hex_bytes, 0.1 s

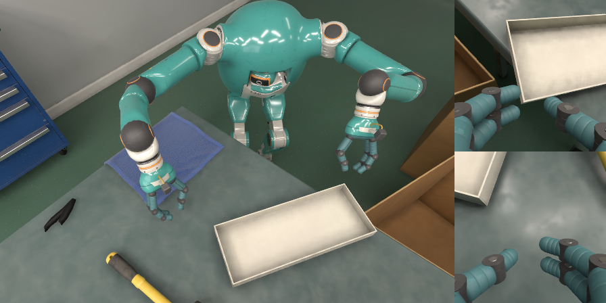R -151 691 322, 25 90 -37, -80 -3 -60, 22, tips 0 -21 144, 12 17 146, -12 18 146. L 357 662 441, -9 82 -56, -99 -15 -5, 24, tips 0 23 145, 12 -18 146, -12 -18 146. Camera 773, -1 80 60, 100 1 0

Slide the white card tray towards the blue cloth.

8D57BD8717DC80C85FCB68008008008008008008008008008597DF85685F7D87B4CA2800800800800800800800800800
